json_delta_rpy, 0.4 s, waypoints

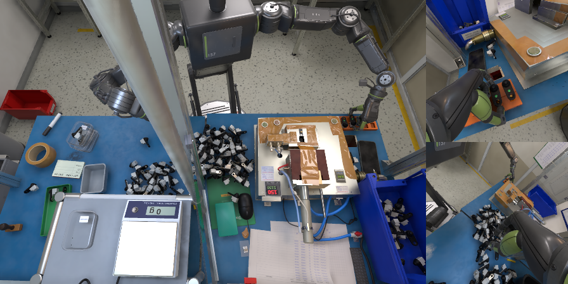R 397 -279 235, -2 0 -100, 9 100 0, 6, tips 15 32 125, 15 62 126, 7 43 74, -10 40 66, -21 39 59. L 474 521 22, -13 -30 -94, -97 21 7, 32, tips 15 -14 111, 16 -78 109, 6 -44 65, -10 -41 58, -22 -41 53. Base. Camera 863 -197 1014, -41 7 -91, 23 97 -3

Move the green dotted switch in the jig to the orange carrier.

{"right": {"position": {"x": -0.5, "y": -0.5, "z": 0.1}, "rotation": {"roll": 0.1, "pitch": 0.0, "yaw": 0.0}, "grip": 0.07, "thumb": {"thumb_x": 0.0, "thumb_y": 0.2, "thumb_z": 0.0}, "index": {"index_x": -0.5, "index_y": 0.3, "index_z": -0.3}, "middle": {"middle_x": 0.0, "middle_y": -0.1, "middle_z": 0.0}, "little": {"little_x": -0.1, "little_y": 0.0, "little_z": -0.4}}, "left": {"position": {"x": -0.2, "y": 0.0, "z": -3.8}, "rotation": {"roll": 0.0, "pitch": -0.1, "yaw": 0.0}, "grip": 0.18, "thumb": {"thumb_x": 0.5, "thumb_y": -3.5, "thumb_z": 0.1}, "index": {"index_x": 0.6, "index_y": 3.3, "index_z": -0.5}, "middle": {"middle_x": 0.0, "middle_y": 0.0, "middle_z": -0.1}, "ring": {"ring_x": 0.1, "ring_y": 0.3, "ring_z": 0.3}, "little": {"little_x": 0.6, "little_y": 0.4, "little_z": 0.5}}, "base": {"forward": 0.1, "left": -0.2, "turn_left": 0.0}}
